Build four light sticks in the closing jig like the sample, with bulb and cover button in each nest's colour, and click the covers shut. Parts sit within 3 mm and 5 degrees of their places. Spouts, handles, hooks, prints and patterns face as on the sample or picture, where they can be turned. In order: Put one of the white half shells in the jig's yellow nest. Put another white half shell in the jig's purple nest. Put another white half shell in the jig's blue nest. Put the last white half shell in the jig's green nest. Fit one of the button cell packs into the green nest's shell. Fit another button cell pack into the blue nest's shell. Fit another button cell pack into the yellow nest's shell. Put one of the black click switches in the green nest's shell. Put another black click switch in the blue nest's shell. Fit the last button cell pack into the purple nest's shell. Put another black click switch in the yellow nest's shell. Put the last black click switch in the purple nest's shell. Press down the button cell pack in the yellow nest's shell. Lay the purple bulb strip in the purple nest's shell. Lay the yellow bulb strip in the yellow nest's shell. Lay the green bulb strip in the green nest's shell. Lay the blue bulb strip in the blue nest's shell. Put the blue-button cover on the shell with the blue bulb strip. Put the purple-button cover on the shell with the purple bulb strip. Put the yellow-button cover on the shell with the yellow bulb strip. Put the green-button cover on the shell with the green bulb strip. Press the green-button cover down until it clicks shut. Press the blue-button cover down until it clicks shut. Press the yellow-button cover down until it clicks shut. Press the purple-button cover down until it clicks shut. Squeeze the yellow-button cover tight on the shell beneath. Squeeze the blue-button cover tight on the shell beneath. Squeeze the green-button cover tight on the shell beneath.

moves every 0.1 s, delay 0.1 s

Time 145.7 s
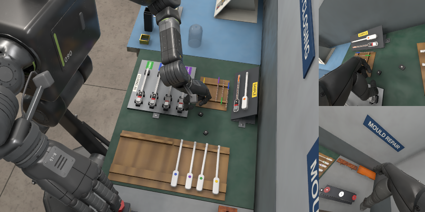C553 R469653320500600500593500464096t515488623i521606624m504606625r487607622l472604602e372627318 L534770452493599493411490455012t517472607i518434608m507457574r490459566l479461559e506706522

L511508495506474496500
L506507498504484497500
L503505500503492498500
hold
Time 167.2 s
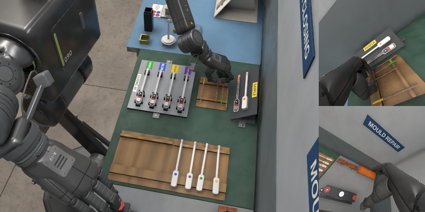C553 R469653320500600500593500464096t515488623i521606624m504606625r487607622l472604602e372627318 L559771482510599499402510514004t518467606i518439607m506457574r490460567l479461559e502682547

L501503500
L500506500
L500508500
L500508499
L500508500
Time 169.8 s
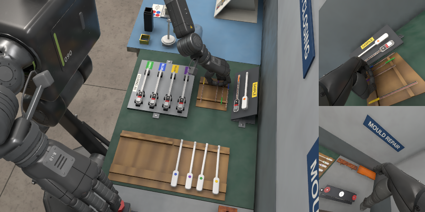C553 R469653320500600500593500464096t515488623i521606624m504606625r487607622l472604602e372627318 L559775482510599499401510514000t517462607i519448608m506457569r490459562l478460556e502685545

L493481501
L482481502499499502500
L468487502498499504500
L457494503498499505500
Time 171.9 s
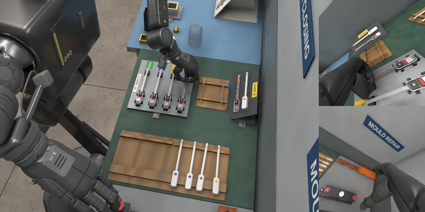C553 R469653320500600500593500464096t515488623i521606624m504606625r487607622l472604602e372627318 L528772484499600497401500510000t517463607i519448608m506457569r490459562l478460556e495679553

L501501499503498500500
L501501500
L501501500
L501501500499500500500
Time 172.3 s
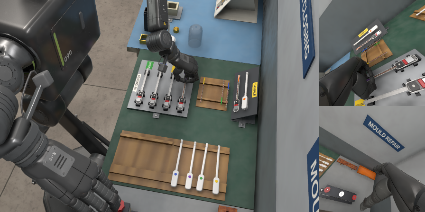C553 R469653320500600500593500464096t515488623i521606624m504606625r487607622l472604602e372627318 L528773484500600501400500507000t517462607i519448608m506457569r490459562l478460556e495682552

L501501500498500500500r500500499
Lt500499500i500501500
Lt500501500i500499500r500500501
Li500498500r500500501
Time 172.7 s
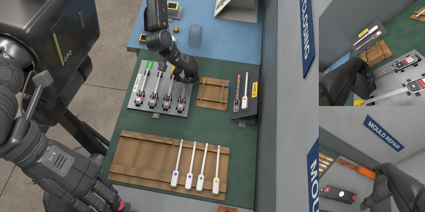C553 R469653320500600500593500464096t515488623i521606624m504606625r487607622l472604602e372627318 L528773484500600499400500507000t517463607i519448608m506457569r490459562l478460556e495681552

Lt500502500i500497501
Lt500503500i499496501
Lt500506501i499496500
Lt500506501
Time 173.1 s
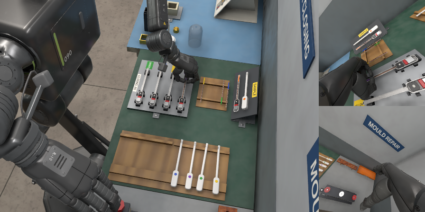C553 R469653320500600500593500464096t515488623i521606624m504606625r487607622l472604602e372627318 L528773484500600499400500507000t517464606i519445609m506457569r490459563l478460556e495681552

Lt500506501
Lt500500499i499497500m500500502r500500501l500500501
Lt501497499r500500502l500501502
Li500498499m500501503l501501503
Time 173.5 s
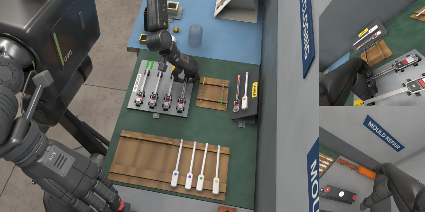C553 R469653320500600500593500464096t515488623i521606624m504606625r487607622l472604602e372627318 L528773484500600499400500507005t517469607i518441608m506457570r490459563l478460557e495681552

Lt500497500m500500502r500500502
Lm500500502r500500502
Lm500499502l500500501
hold
L501498500
L501495500
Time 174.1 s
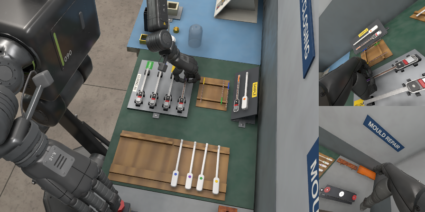C553 R469653320500600500593500464096t515488623i521606624m504606625r487607622l472604602e372627318 L528773484500600499400500507002t517466607i518440608m506457574r490459566l479461560e495681552

L504492500
L509491499500501500500
L519493497500502500500t500502500i500499500
L530496494500503500500
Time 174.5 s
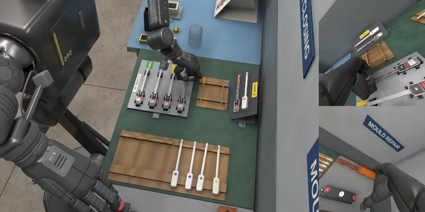C553 R469653320500600500593500464096t515488623i521606624m504606625r487607622l472604602e372627318 L529771484500600499400500508002t517465607i518440608m506456574r490459566l479461560e495680553

L535500493500504500500
L533502494500504500500
L524503496
L514502498500501500500
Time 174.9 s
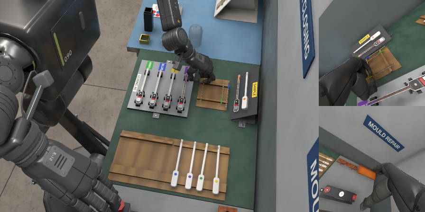C553 R469653320500600500593500464096t515488623i521606624m504606625r487607622l472604602e372627318 L541770482500600499401500513005t517467607i518439608m506456574r490459566l479461560e498680550

L506501499
hold
hold
hold
L500503500
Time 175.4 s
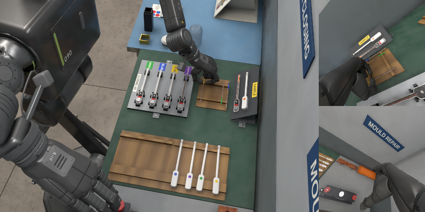C553 R469653320500600500593500464096t515488623i521606624m504606625r487607622l472604602e372627318 L545771481500600499401500513005t517467607i518439608m506456574r490459566l479461560e499681549

L501506500
L501508500
L501509500
L500508499
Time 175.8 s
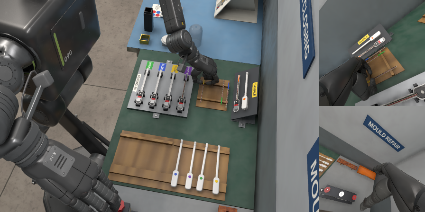C553 R469653320500600500593500464096t515488623i521606624m504606625r487607622l472604602e372627318 L545773481500600499401500513005t517467607i518439608m506456574r490459566l479461560e499682549

L500506499
hold
L501501501
hold
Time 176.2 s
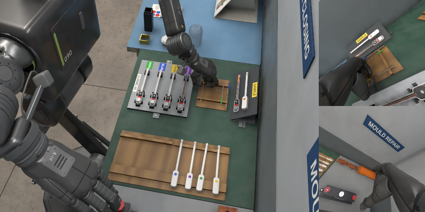C553 R469653320500600500593500464096t515488623i521606624m504606625r487607622l472604602e372627318 L545776481500600499401500513005t517467607i518439608m506456574r490459566l479461560e500684548

Lt500495500i500505500
hold
hold
Li500505500
hold
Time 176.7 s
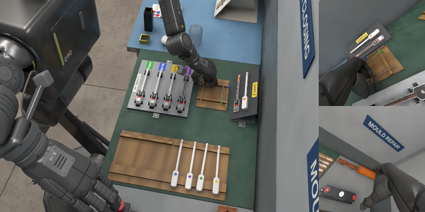C553 R469653320500600500593500464096t515488623i521606624m504606625r487607622l472604602e372627318 L545776481500600499401500513000t517463607i518443608m506456574r490459566l479461560e499684548

Lt500499500i500505500
Lt500498500i500503500
Lt500496500
Lt501499498i501502498m500500499r500500499l500500499
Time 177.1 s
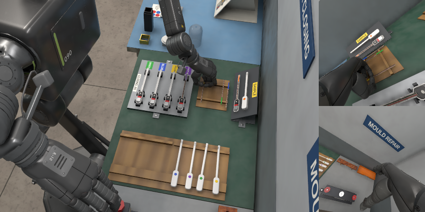C553 R469653320500600500593500464096t515488623i521606624m504606625r487607622l472604602e372627318 L545776481500600499401500513000t517462607i519447609m506456574r490459566l479461560e499684548

Lm500500497r500500497l500500498
Ll500500497
Lt500498499m500500497r500500497
Lm500500498l500499498
